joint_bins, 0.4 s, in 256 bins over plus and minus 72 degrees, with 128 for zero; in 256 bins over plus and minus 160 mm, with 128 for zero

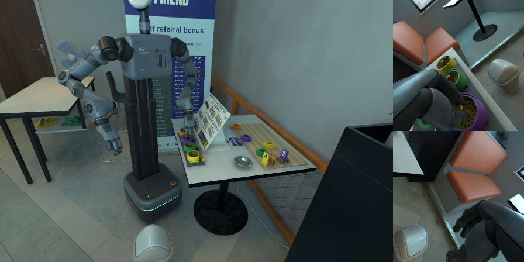R joints -37 47 -2 129 26 -46 18, 374 -369 914, -1 -2 -100, 100 9 -1, 34, tips 17 22 123, 26 72 125, 6 72 124, -13 40 67. L joints -17 45 -51 118 -10 -41 40, 327 117 816, -2 -1 -100, -89 46 1, 4, tips 17 -37 123, 25 -60 125, 6 -55 124, -14 -42 57. Torso joints 790. Base. Camera 1244 -603 1484, -66 58 -48, 64 77 5

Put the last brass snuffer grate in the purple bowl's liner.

128 128 128 128 128 128 128 92 128 128 128 128 128 128 128 128 128 128 128 128 128 128 128 128 128 128 128 12 127 139 132 129 119 131 128 125 129 128 128 128 128 128 128 128
